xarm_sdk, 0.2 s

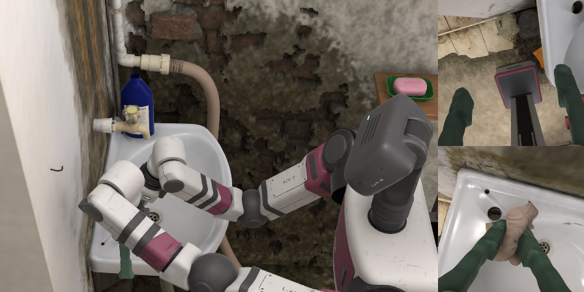R 558 -249 919, 47 0 -88, 0 -100 0, 9. L 529 -58 1018, 0 0 -100, 0 -100 0, 100. Camera 353 801 2209, 0 -70 -71, -100 -3 3
right.set_servo_cartesian([558.3, -249.5, 918.8, -179.7, -27.8, -0.3])
right.set_gripper_position(79)
left.set_servo_cartesian([529.4, -58.0, 1018.1, -180.0, 0.0, 0.0])
left.set_gripper_position(850)

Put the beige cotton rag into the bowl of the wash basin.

right.set_servo_cartesian([556.8, -251.0, 918.1, -179.7, -27.8, -1.6])
right.set_gripper_position(45)
left.set_servo_cartesian([529.2, -58.4, 1017.9, -180.0, 0.0, 0.0])
